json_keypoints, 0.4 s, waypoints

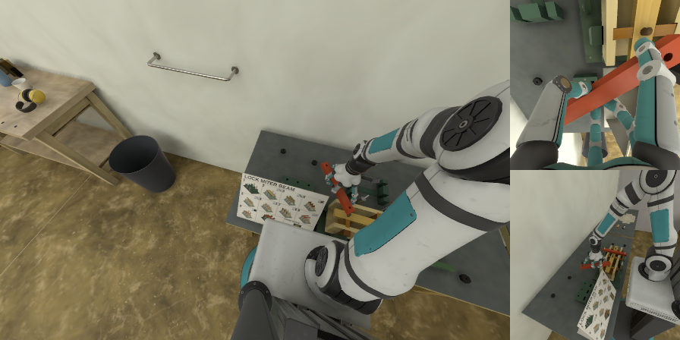R 431 -52 240, 1 1 -100, -52 85 0, 28, tips 0 -22 145, 90 -29 145, 12 18 145, -12 18 145, -91 -30 145. Base. Camera 6 206 949, 48 14 -86, 29 -96 0
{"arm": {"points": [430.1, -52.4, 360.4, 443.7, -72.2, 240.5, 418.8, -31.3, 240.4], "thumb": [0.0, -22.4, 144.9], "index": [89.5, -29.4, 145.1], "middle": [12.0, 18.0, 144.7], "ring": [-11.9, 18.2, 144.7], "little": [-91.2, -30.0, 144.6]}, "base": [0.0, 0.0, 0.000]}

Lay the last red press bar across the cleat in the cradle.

{"arm": {"points": [381.5, -128.9, 390.5, 385.4, -145.6, 270.5, 377.3, -113.1, 270.4], "thumb": [0.0, 3.0, 127.9], "index": [90.0, -29.1, 144.9], "middle": [4.7, -3.6, 132.6], "ring": [-4.9, -4.8, 131.7], "little": [-91.8, -29.8, 144.2]}, "base": [-0.3, 0.5, 0.000]}
